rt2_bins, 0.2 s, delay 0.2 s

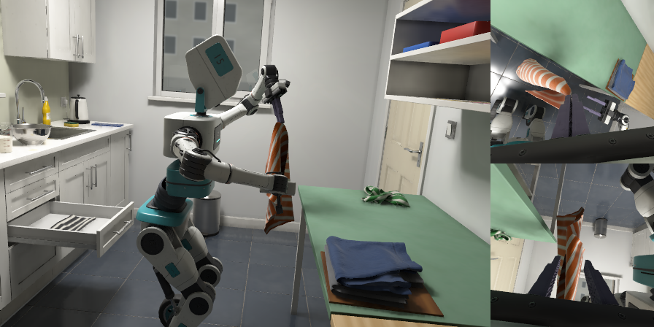R 419 -161 934, 2 94 -34, -100 2 0, 50. L 419 114 1189, 28 -43 -86, 52 -68 51, 2. Base. Camera 365 -1690 1353, -5 98 -20, 100 7 7

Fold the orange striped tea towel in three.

0 130 128 124 128 128 130 156 126 127 124 141 126 106 255 128 128 128
